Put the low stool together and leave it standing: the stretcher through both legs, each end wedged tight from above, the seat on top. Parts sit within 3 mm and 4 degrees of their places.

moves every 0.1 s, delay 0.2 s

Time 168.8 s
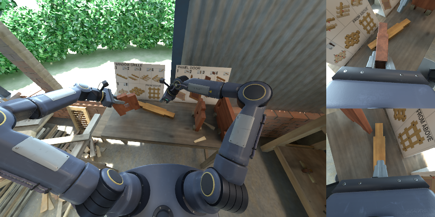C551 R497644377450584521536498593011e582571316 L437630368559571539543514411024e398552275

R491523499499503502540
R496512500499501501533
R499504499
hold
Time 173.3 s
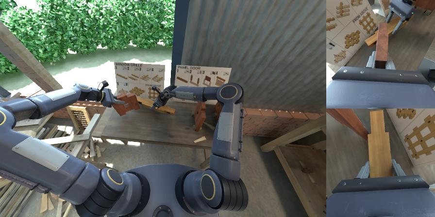C551 R483659381449583523541500591060e571579324 L437630367559571539543514411024e398552274

R503498492496510505500 L502497497498502500500
R504499489494514507500 L504495494496504500500
R504499487493516508500 L505493490493507501500
R505499486492516508500 L505492486491509501500
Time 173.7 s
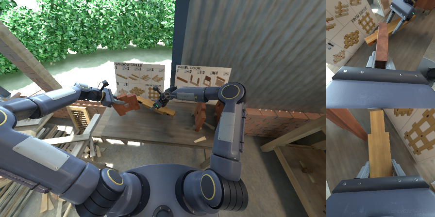C551 R484659378446580526554510583060e572576323 L438630366560572534540510409024e399552275

R505498486492517508500 L504492487492508501500
R504499486492516508500 L502494490495506501500
R504499485492517508500
R505499486492517508500 L501497497
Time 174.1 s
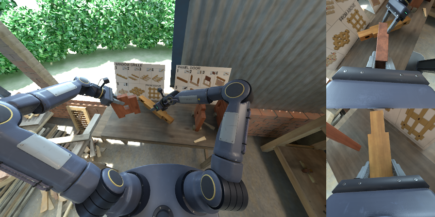C551 R485659373444577530569524569060e572570319 L439628362561576520531501405024e400552277

R505498486492517508500 L501498498500500499500
R505499486492516508500
R504499483493516509500
R504499479493515510500
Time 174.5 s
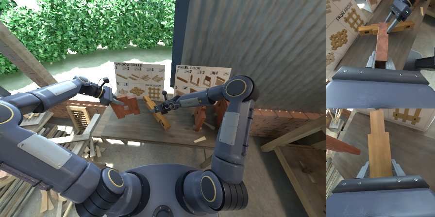C551 R487659367443574535580541544060e569562315 L439628361562576519529500404024e400552278

R503497473494513512500e491485489
R502496467495511515500e492488491
R500495462496509517500e497493494
R500494459496509518500e504500498
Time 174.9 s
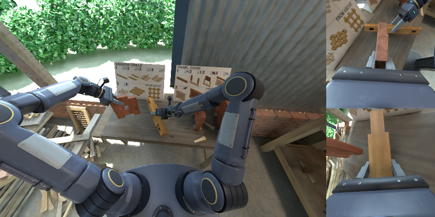C551 R488658356436566541577559525060e565556311 L439628362562576519529500404024e401552278

R497493457496508519500e508506503 L501498499
R493491456496506519500e508513508
R488489455496503520500e506517513
R484487455496501520500e503523517 L501498499500500500500
